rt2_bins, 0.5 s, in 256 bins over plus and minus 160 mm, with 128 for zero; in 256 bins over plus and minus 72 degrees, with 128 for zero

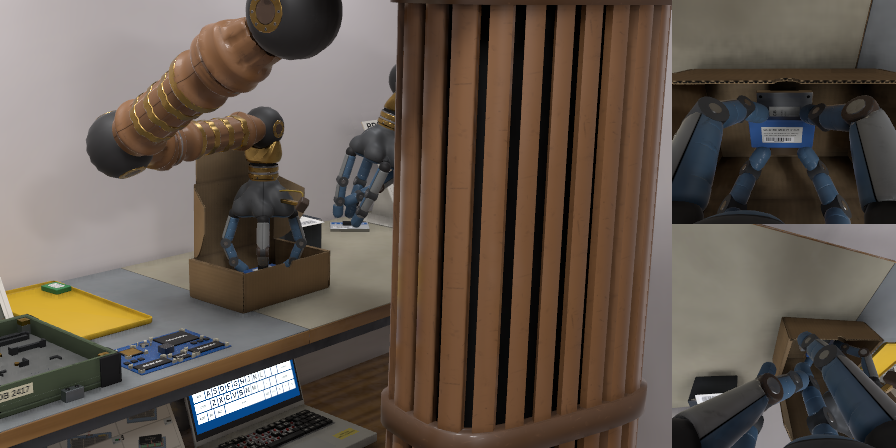R 595 -195 965, 17 30 -94, 29 89 34, 0, tips 0 27 160, 32 6 190, -1 36 190, -32 3 190. L 660 -12 856, 0 1 -100, -88 48 1, 59, tips 0 39 178, 39 1 177, -1 -39 177, -39 0 177. Base. Camera -1118 915 1412, 83 -51 -23, -52 -85 1

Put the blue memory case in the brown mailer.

0 128 128 128 128 128 128 255 128 128 128 128 128 128 128 128 128 128 128 128 128 128 125 128 128 128 173 128 137 131 138 133 131 122 118 132 116 122 132 128 128 128
